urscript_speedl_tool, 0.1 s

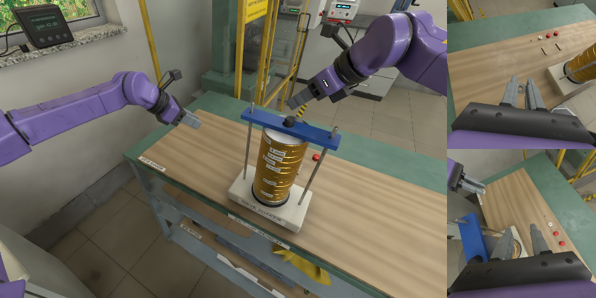R 190 265 456, -42 78 46, 74 0 67, 37. L -91 383 526, 63 71 32, 45 0 -89, 20. Base. Camera 1434, 0 69 72, 100 0 0

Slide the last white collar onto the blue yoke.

speedl(in_tool([-0.076, 0.112, 0.196, -0.25, 0.11, 0.30]), a=5) # right
rq_move(155) # right
speedl(in_tool([0.189, 0.132, -0.074, 0.07, 0.00, -0.07]), a=5) # left
rq_move(255) # left
set_base([0.000, 0.000, 0.00])
